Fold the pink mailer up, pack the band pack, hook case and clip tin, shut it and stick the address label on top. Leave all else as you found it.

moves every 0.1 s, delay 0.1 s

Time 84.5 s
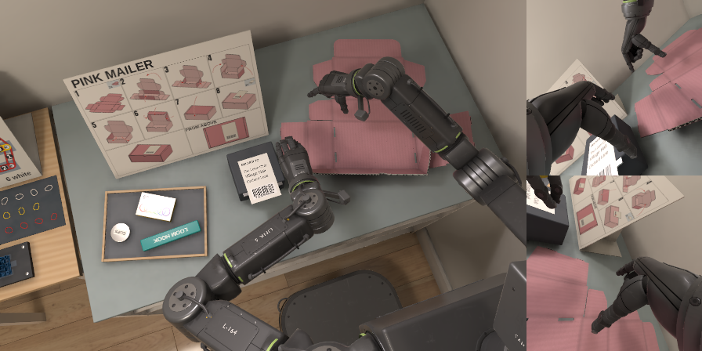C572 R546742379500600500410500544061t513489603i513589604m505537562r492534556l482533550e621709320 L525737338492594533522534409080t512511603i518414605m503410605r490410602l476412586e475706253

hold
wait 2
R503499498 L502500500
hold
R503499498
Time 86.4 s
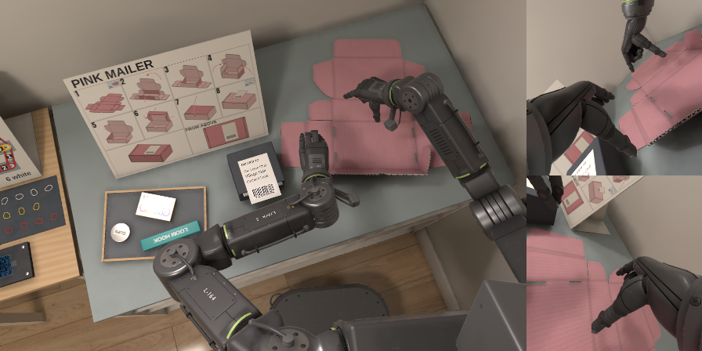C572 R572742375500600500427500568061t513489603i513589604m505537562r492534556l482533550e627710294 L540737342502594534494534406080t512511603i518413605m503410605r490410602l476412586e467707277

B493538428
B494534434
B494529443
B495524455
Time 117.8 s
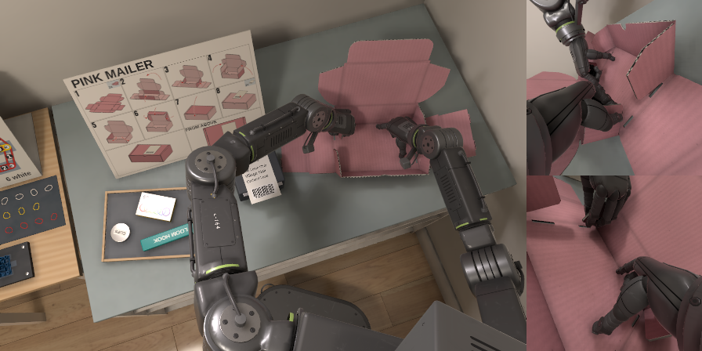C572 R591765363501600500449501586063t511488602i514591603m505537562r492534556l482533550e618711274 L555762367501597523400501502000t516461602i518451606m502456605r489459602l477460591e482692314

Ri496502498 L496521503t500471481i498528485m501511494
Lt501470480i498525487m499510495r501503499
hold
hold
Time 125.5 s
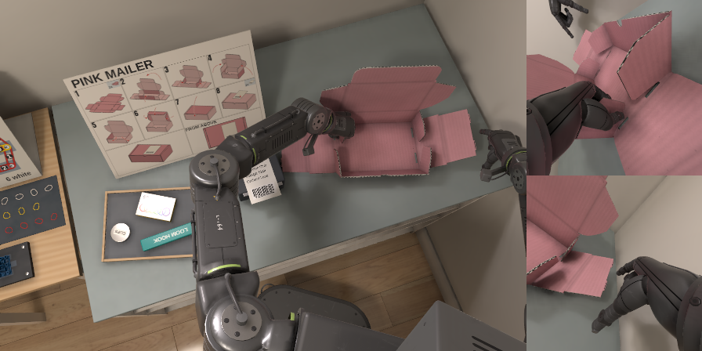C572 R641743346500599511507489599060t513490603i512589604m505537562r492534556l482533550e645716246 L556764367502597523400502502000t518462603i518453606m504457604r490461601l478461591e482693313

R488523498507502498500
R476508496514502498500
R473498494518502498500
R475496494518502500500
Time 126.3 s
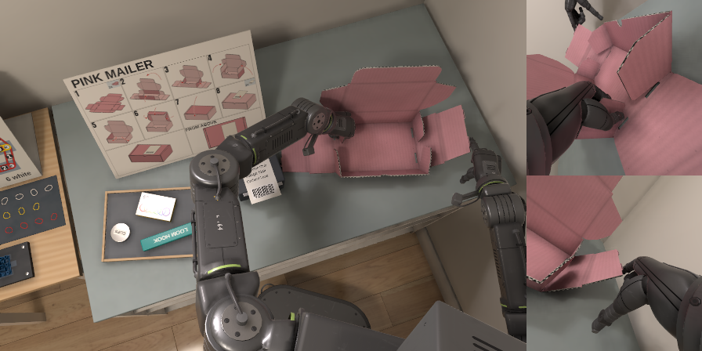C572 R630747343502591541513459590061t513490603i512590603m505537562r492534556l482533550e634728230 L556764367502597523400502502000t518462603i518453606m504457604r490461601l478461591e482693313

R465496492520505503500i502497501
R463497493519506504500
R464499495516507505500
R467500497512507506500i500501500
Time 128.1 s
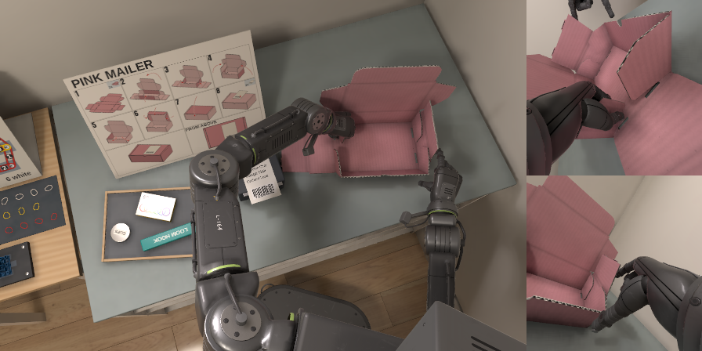C572 R608745339501572570529433569056t513490603i513581606m505537562r492534556l482533550e599737219 L556764367502597523400502502000t518462603i518453606m504457604r490461601l478461591e482693313

Rt500499500
hold
Ri500498501
hold
hold
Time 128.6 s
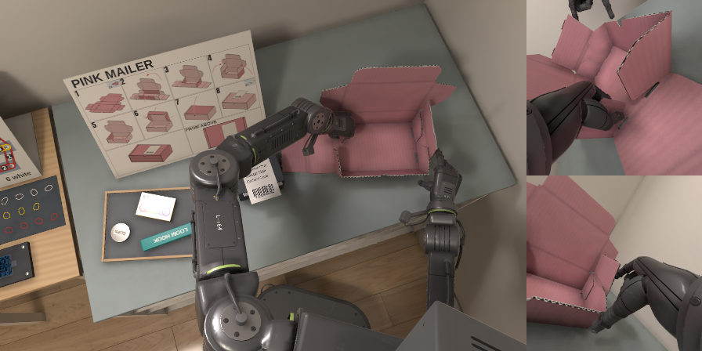C572 R608745339501572570529433569056t513489603i513579606m505537562r492534556l482533550e599737219 L556764367502597523400502502000t518462603i518453606m504457604r490461601l478461591e482693313

hold
Ri500499500
Ri500501499
Ri500502499
hold
R500502503
hold
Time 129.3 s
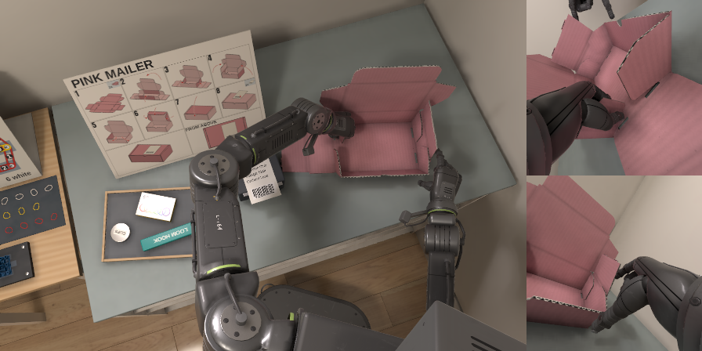C572 R608745339501572570529433569056t513489603i513580606m505537562r492534556l482533550e599737219 L556764367502597523400502502000t518462603i518453606m504457604r490461601l478461591e482693313

hold
hold
Ri501500500
hold
hold
Ri500499501
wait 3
Ri501499500
Ri501500500
Ri501501499
Ri500502499
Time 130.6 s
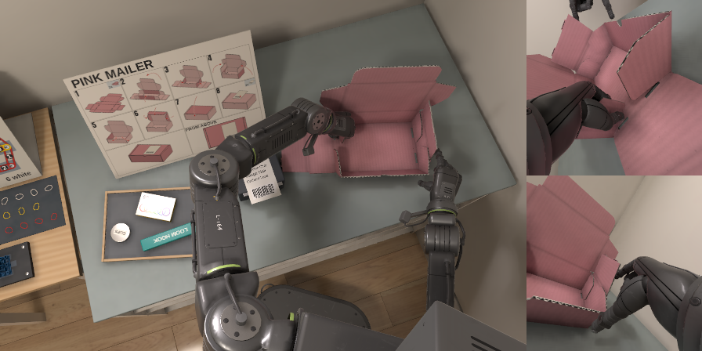C572 R608745339501572570529433569056t513489603i513580606m505537562r492534556l482533550e599737219 L556764367502597523400502502000t518462603i518453606m504457604r490461601l478461591e482693313

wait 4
Ri501500500
Ri501499501
hold
Ri500498501
hold
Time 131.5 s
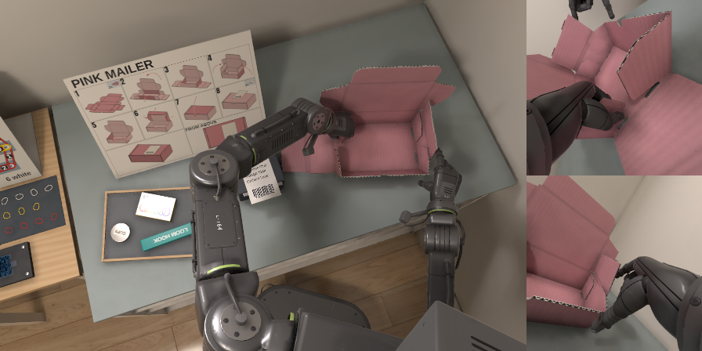C572 R608745339501572570529433569057t513489603i513581606m505537562r492534556l482533550e599737219 L556764367502597523400502502000t518462603i518453606m504457604r490461601l478461591e482693313

hold
Ri500499500
Ri500500499
Ri500501499
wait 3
Ri501500501
Ri501499501
hold
hold
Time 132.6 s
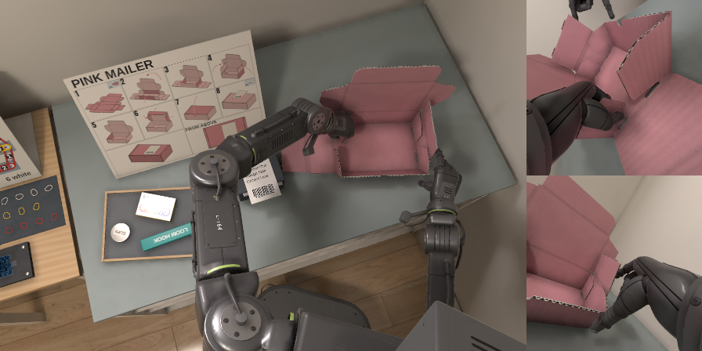C572 R608745339501572570529433569057t513489603i513581606m505537562r492534556l482533550e599737219 L556764367502597523400502502000t518462603i518453606m504457604r490461601l478461591e482693313

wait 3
Ri500500499
hold
Ri500501500
Ri500501500
Ri500500501
Ri500498500
hold
hold
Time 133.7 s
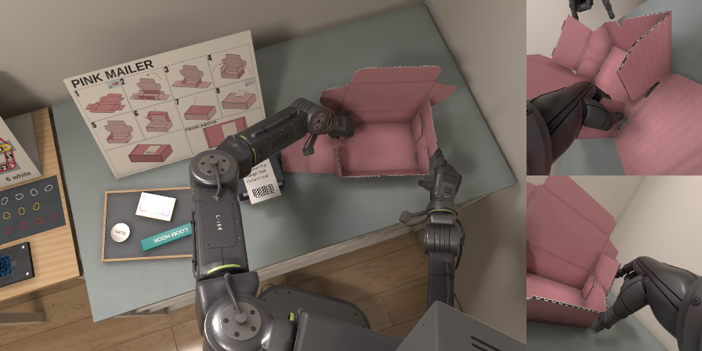C572 R608745339501572570529433569056t513489603i513580606m505537562r492534556l482533550e599737219 L556764367502597523400502502000t518462603i518453606m504457604r490461601l478461591e482693313

R500502512498500500500 L496519500
R499501521
R499501527497500499500 L497519500
R499501526
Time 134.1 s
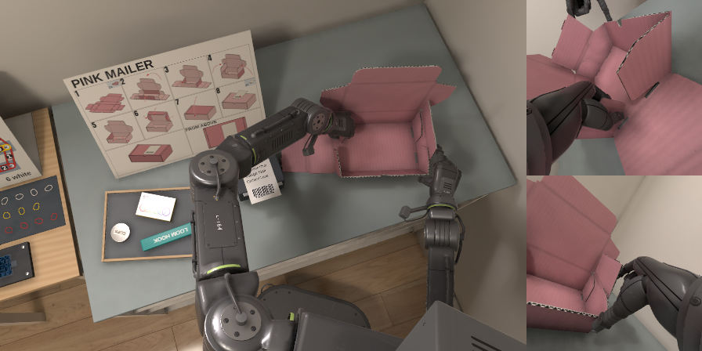C572 R608745344501573568529434570057t513489603i513580605m505537562r492534556l482533550e599737224 L556764367502597523400502502000t518462603i517453606m504457604r490461601l478460591e482693313

R499501523498500500500i501499501
R499501519498498500500
R496501515497493498500
R494501511496486494500t501502501i500505499
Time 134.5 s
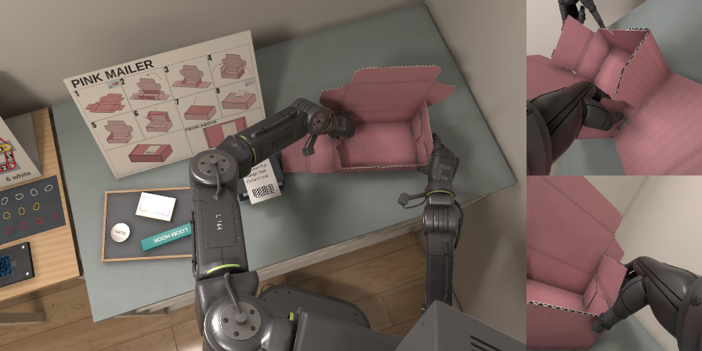C572 R607745350500575567526436572057t512488603i514579606m505536562r492534556l482533550e602736230 L556764367502597523400502502000t518462603i517453606m504457604r490462601l478460591e482693313

R492502509494482492500i499509498
R491504507491481492500t502503501i499509498
R491505507489482492500
R491506507487483492500t503504501
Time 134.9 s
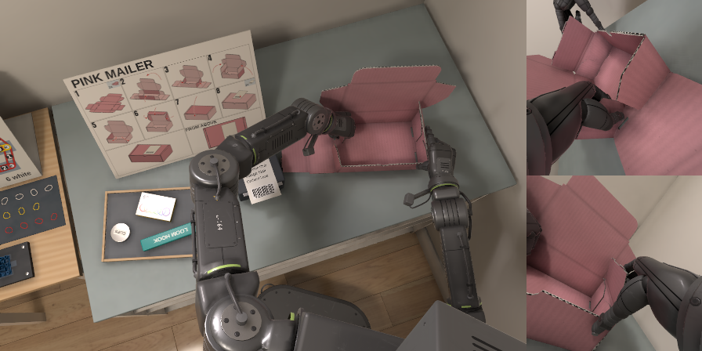C572 R604745351494580560504441580062t512488603i512588604m505536562r492534556l482533550e620732235 L556764367502597523400502501000t518462603i517453606m504457604r490462601l478460591e482693313

R492507508485485493500
R492508508482486494500t502504502i501501500
R493509509480488495500i502501500
R494509509479490496500i502501500e523474534
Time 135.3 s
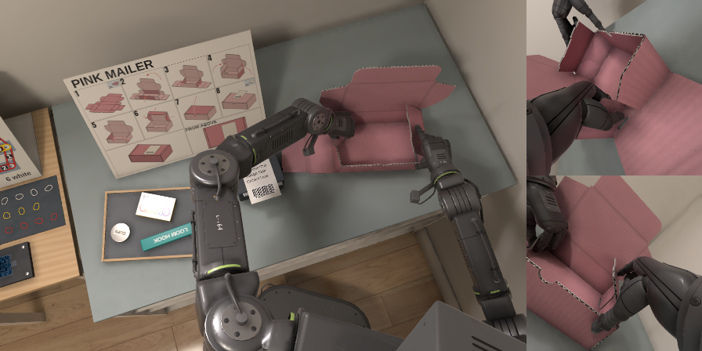C572 R601747352493590543486457589062t513488603i511589604m505537562r492534556l482533550e633725244 L556764367502597523400502501000t518462603i517453606m504457604r490462601l478460591e482693313

R495510509478492496500t501504501
R496510508479495496500t501505501i502500500
R497508506484497497500
hold
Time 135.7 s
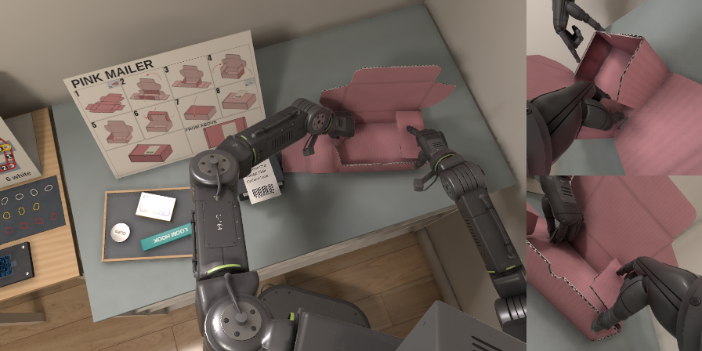C572 R600750353496598521478479595059t513490603i513588604m505537562r492534556l482533550e636718254 L556764367502597523400502501000t518462603i517453606m504457604r490462601l478460591e482693313

hold
R499502503
Ri501503499
hold
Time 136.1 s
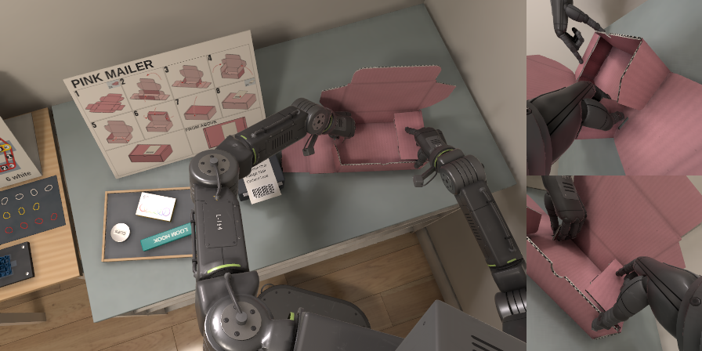C572 R600750353496598518477481596058t513491603i513588604m505537562r492534556l482533550e636717255 L556764367502597523400502501000t518462603i517453606m504457604r490462601l478460591e482693313

hold
Rt500502500
Ri500502499
Rt500502500
hold
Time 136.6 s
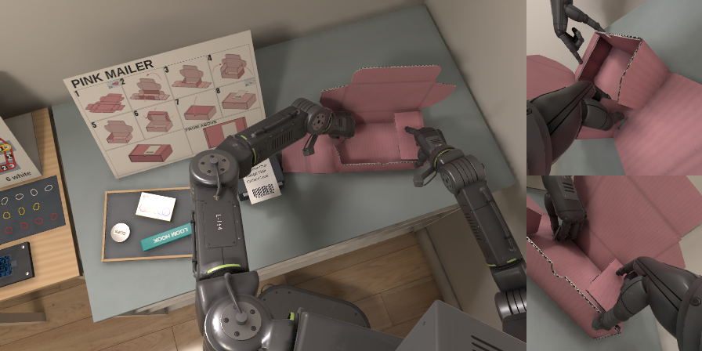C572 R600750353496598518477481596058t513492603i513588604m505537562r492534556l482533550e636717255 L556764367502597523400502501000t518462603i517453606m504457604r490462601l478460591e482693313

hold
Rt500502500
Ri500503499
hold
Rt500502501
hold
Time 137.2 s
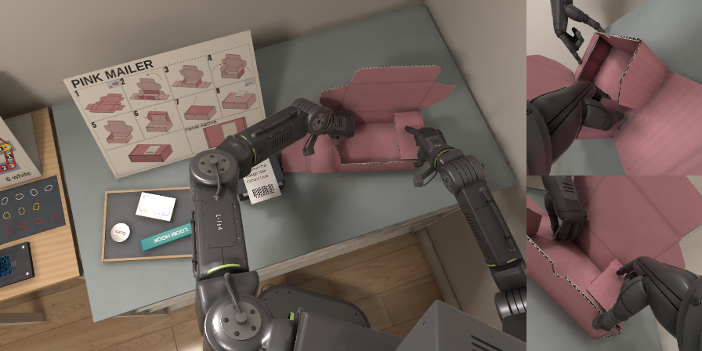C572 R600750353496598518477481596059t513492603i513591603m505537562r492534556l482533550e636717255 L556764367502597523400502501000t518462603i517453606m504457604r490462601l478460591e482693313

hold
Rt500502500
Ri500499500
hold
Ri500498500
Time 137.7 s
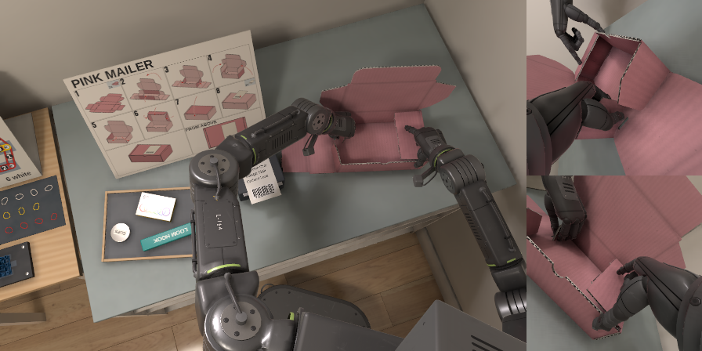C572 R600750353496598518477481596058t513493603i513591603m505537562r492534556l482533550e636717255 L556764367502597523400502501000t518462603i517453606m504457604r490462601l478460591e482693313

hold
Ri501498501
hold
Ri501497502
hold
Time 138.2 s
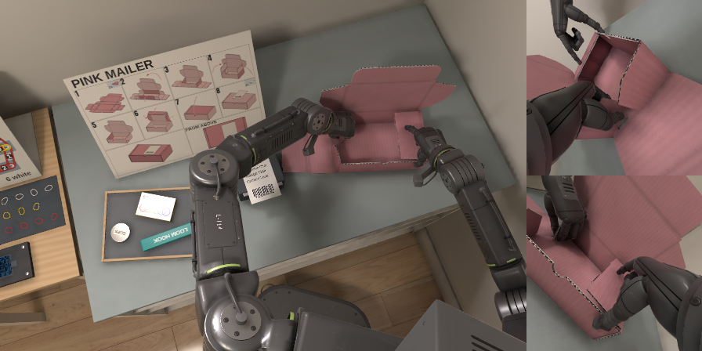C572 R600750353496598518477481596058t513493603i513591603m505537562r492534556l482533550e636717255 L556764367502597523400502501000t518462603i517453606m504457604r490462601l478460591e482693313

hold
Ri500497501
Ri500497501
hold
Ri500497501
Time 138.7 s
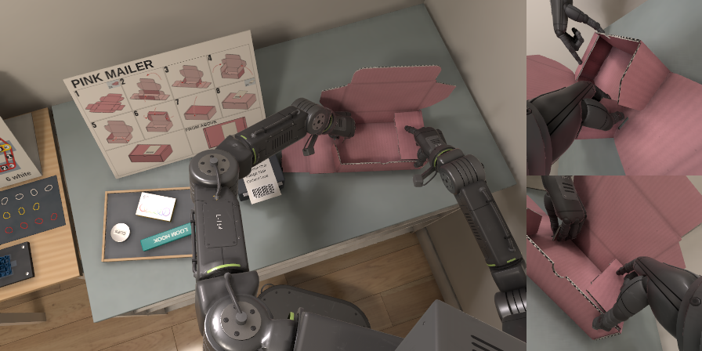C572 R600750353496598518477481596058t513493603i513589604m505537562r492534556l482533550e636717255 L556764367502597523400502502000t518462603i517453606m504457604r490462601l478460591e482693313

hold
Ri500496501
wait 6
Ri500496501
Ri500495501
Ri500494502
Ri500493502
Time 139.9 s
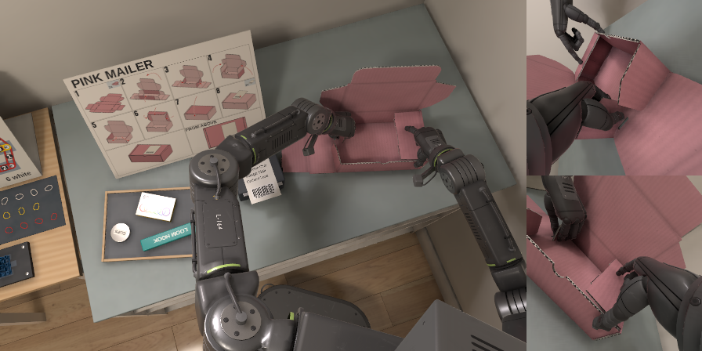C572 R600750353496598518477481596057t513493603i513587604m505537562r492534556l482533550e636717255 L556764367502597523400502502000t518462603i517453606m504457604r490462601l478460591e482693313

Ri500493502
Ri500493502
Ri501493501
hold
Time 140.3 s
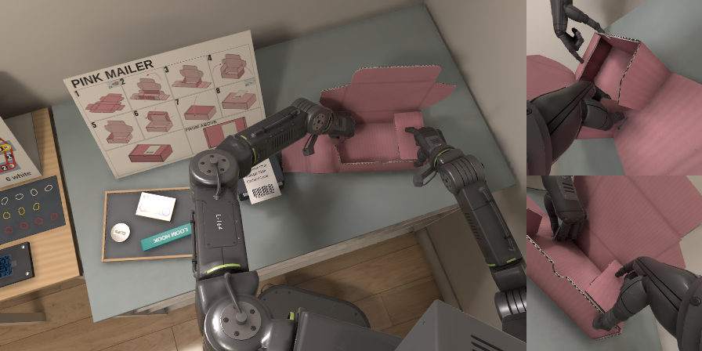C572 R600750353496598518477481596055t513493603i513584605m505537562r492534556l482533550e636717256 L556764367502597523400502502000t518462603i517453606m504457604r490462601l478460591e482693313

hold
Ri500496501
hold
Ri500496501
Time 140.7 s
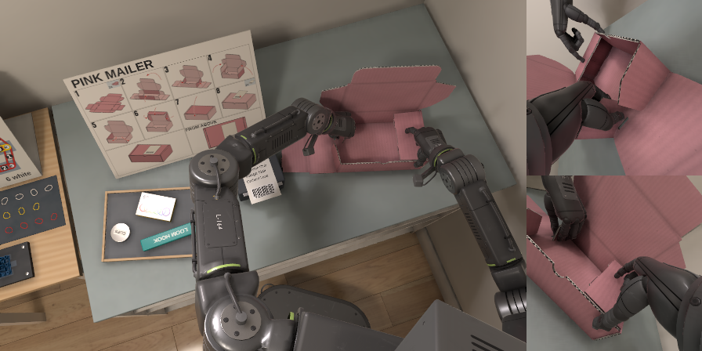C572 R600750353496598518477481596053t513493603i513581605m505537562r492534556l482533550e636717256 L556764367502597523400502502000t518462603i517453606m504457604r490462601l478460591e482693313

Ri500495501
hold
hold
hold
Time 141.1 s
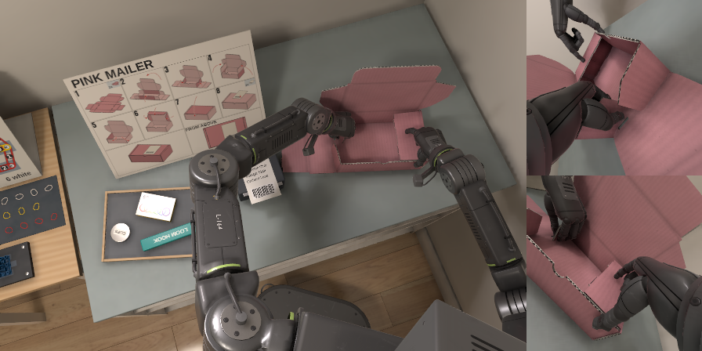C572 R600750353496598518477481596053t513493603i513580606m505537562r492534556l482533550e636717256 L556764367502597523400502502000t518462603i517453606m504457604r490462601l478460591e482693313

hold
Ri500498500
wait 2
Rt501501500
hold
R500501502495502498500t502501500
R500500503489505494500t503501500 L496519499
R500499503483508491500t504501500
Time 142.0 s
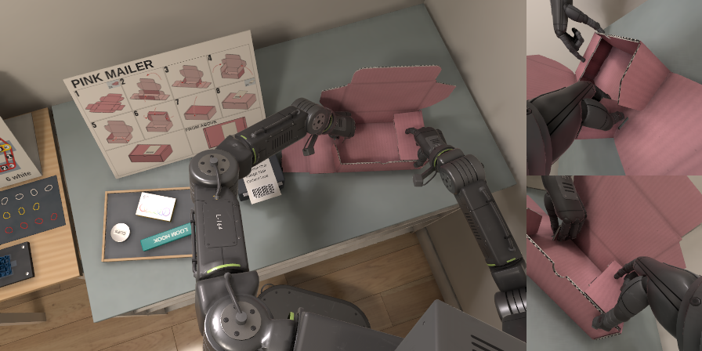C572 R600750353497599516478484596052t514493603i513580606m505537562r492534556l482533550e635717257 L556764367502597523400502501000t518462603i517453606m504457604r490462601l478460591e482693313

R500498504481509490500t502501500i500497501
R500497503480510490500
R500497503480509489500i500496501e488478533
R500499512484507491500t497499501e490471536
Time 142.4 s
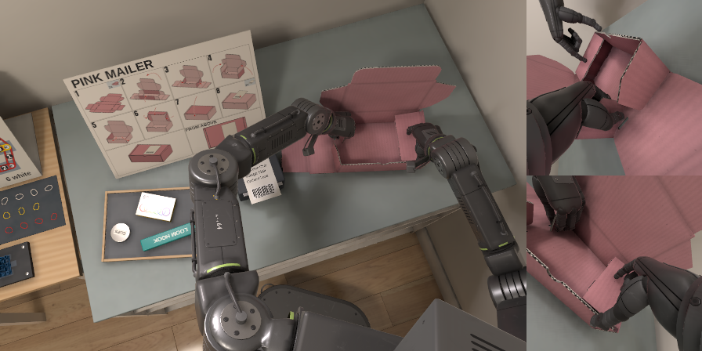C572 R600749353509599494488507599052t517494603i514580606m505537562r492534556l482533550e630712267 L556764367502597523400502502000t518462603i517453606m504457604r490462601l478460591e482693313

R500501528490505494500t496497501e487467538
R501504533500503497500i499498500e488478526
R499508526511501497500t498497499i498503499
R497511513519498496500i498506499
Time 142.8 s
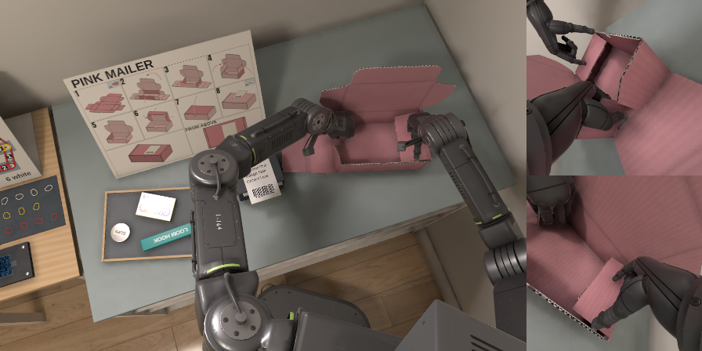C572 R600749360516598485495516599051t513491604i513572607m505537562r492534556l482533550e626704277 L556764367503597523400502502000t518462603i517453606m504457604r490462601l478460591e482693313

R495513504522496496500i499508499
R493513500522495495500t500499500i500507499e506524474
R493512499521495495500i501505499
R494510500521495494500i501506499
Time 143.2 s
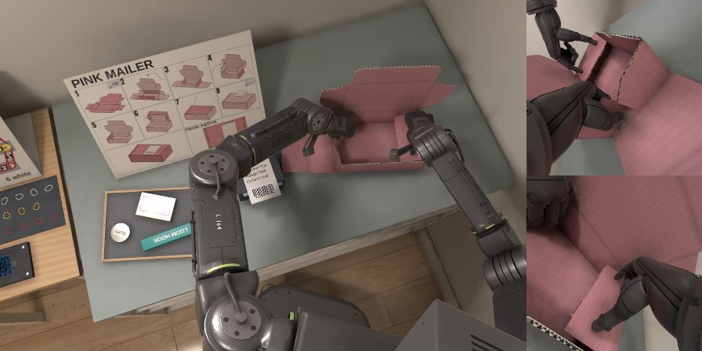C572 R599752363521597510491492599058t511488603i512580606m505537562r492534556l482533550e629711269 L556764367502597523400502501000t518462603i517453606m504457604r490462601l478460591e482693313

R497510501522496494500t502502501i501507499
R500508501523496495500t501503501i500507498
R502508502523496495500t501504502i500504499
R504506503523498495500t500504501
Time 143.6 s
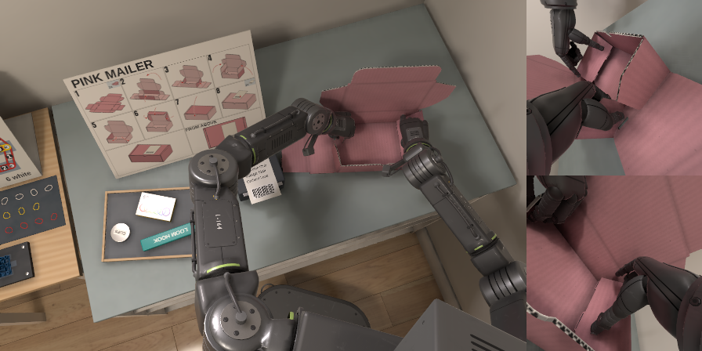C572 R598754363526590535486468594062t514488603i513587604m505537562r492534556l482533550e629717262 L556764367502597523400502502000t518462603i517453606m504457604r490462601l478460591e482693313

R507505504523501494500t499504501
R511504504523503496500
R515505504523502498500t497503501
R517505503518501499500t496502501
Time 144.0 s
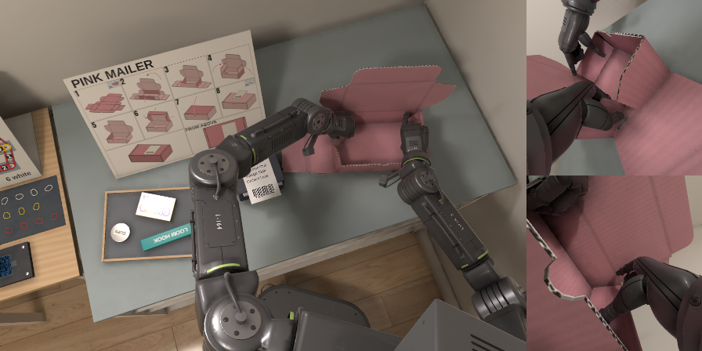C572 R601754365531577556485446583060t516490603i513589604m505537562r492534556l482533550e625723255 L556764367502597523400502502000t518462603i517453606m504457604r490462601l478460591e482693313

R518505502511502498500
R519504503505502496500t489502501
R520504504502502495500t488502501
R520503504502502495500t483502501
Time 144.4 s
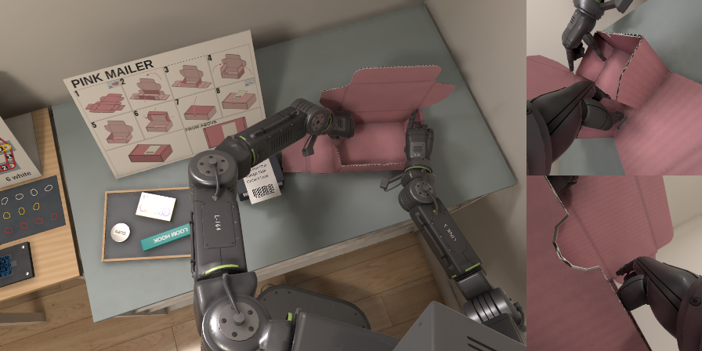C572 R604753365533569564487436576060t529490603i513589604m505537562r492534556l482533550e624725253 L555764367503597523400503501000t518461603i517452606m504457604r490461601l478460591e482694313

R519503504t478501501
R517503504t473500501
R515502503t469499500
R513504503497498497500t468498500
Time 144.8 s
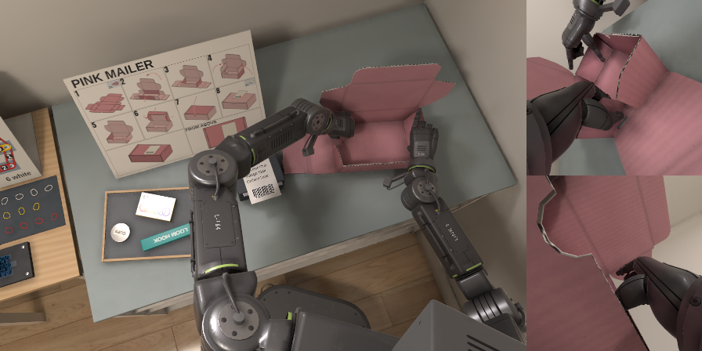C572 R607753365535569564488436576058t534492602i513589604m505537562r492534556l482533550e624725252 L556764367503597523400503501000t518461603i517452606m504457604r490461601l478460591e482694313

R509507504490496497500t466498499e515489508
R503509503484496497500t471499497
R503513503481497496500t469499496
R504515502483498496500t467497495
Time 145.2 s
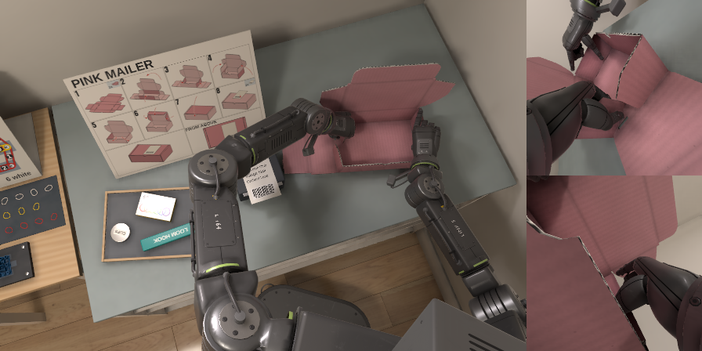C572 R607755366535575556486445582057t524493604i513589604m505537561r492534556l482533550e627722256 L556764367503597523400503501000t518461603i517452606m504457604r490461601l478460591e482693313

R505515502486498496500t467496493
R507513501490498496500t468493492
R509512501t468491491
R507510501t468489490r500499501
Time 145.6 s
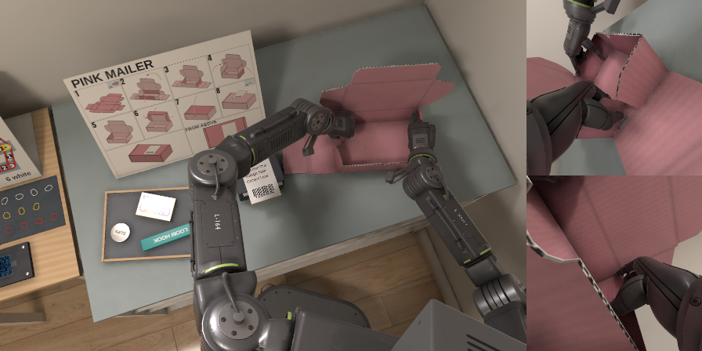C572 R606757366537582545485458589053t520497605i513589604m505537562r492535554l482533550e628719260 L556764367503597523400503501000t518461603i517452606m504457604r490461601l478460591e483693313

R505506500t468487489
R500504500500498498500t468485488
R495502500501498498500t468484488
R494501500t471487488r500499502 L496519499
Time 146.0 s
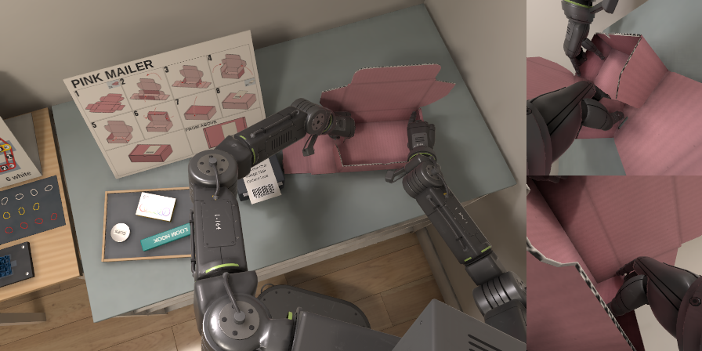C572 R605757366536582544485458590060t514490603i513589604m505537562r491534554l482533550e627720260 L556764367503597523400503501000t518461603i517452606m504457604r490461601l478460591e482693313

R498500500501498498500
hold
Rt484497494
Rt486498495
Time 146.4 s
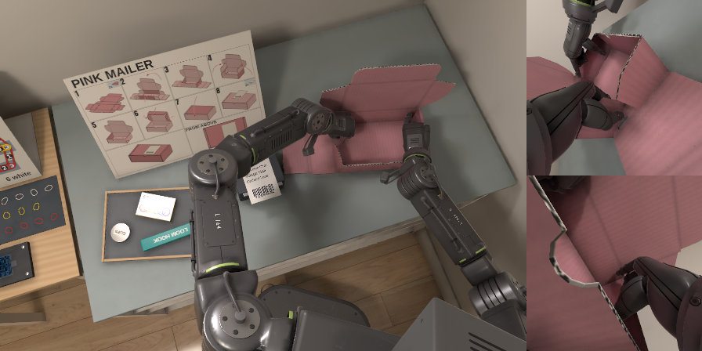C572 R603757366537581546484457589067t505483600i513589604m505537562r491533556l482533550e626720259 L556764367503597523400503501000t518461603i517452606m504457604r490461601l478460591e482693313

Rt487499496
Rt489500497 L496513499
R504501501t490501498 L496503499
R507501500t491502499 L499499499e499493503
R511501499500499499500t493504500 L504499498
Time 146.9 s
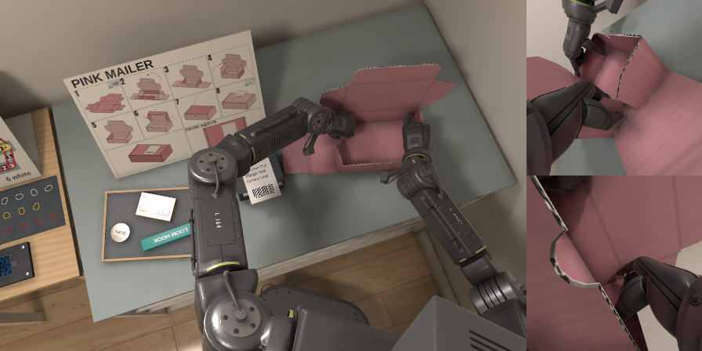C572 R603757366537581545484458589066t505484600i513589604m505537562r491533556l482533550e626720259 L556764367502597522400501502000t518461602i517451606m504456604r490461601l478460591e482692313

R519500496t495504500 L513499498500501502500
R525499494500500499500t499503501 L522499497
R530498492500501500500t503502501 L530499496500502501500
R533499492500502500500t505502502 L533500497500502500500
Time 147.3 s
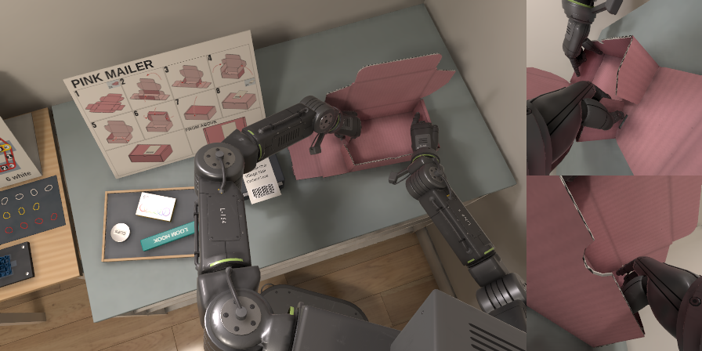C572 R611757365538581545484458589061t502489601i513589604m505537562r491533556l482533550e631719257 L562763366500598522400500503000t518461602i518451606m504457604r490462601l477460591e487692315

R532500493501502500500t507501501 L533500497500503500500
R529500494500502500500t509500502e515494494 L530500497
R523500495500502500500t507500501e512495497 L524500497501502500500
R517499497 L517500498
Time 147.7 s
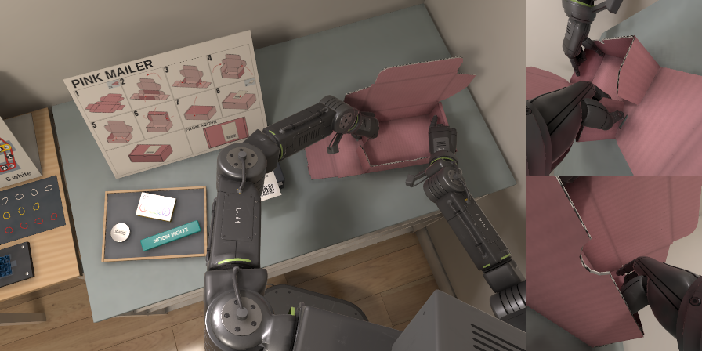C572 R622757363539581544486458590061t511490603i513589604m505537562r491533556l482533550e636718254 L572763366501598522400500506000t518461602i518451606m504457604r490463600l477460591e497693315

R509500498t502500500 L510500498
hold
R501500499
hold
